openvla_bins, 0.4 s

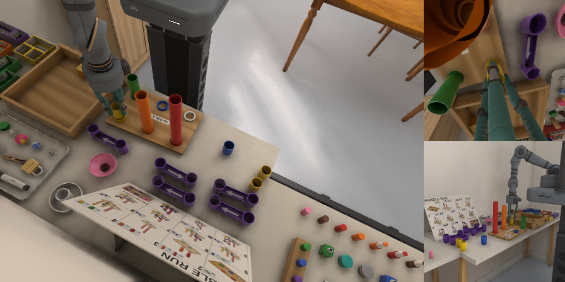R -320 -109 850, -11 49 86, 7 87 -49, 34. Base. Camera 791, 11 -48 -87

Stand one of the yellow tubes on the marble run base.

127 132 135 128 128 128 59 128 128 128
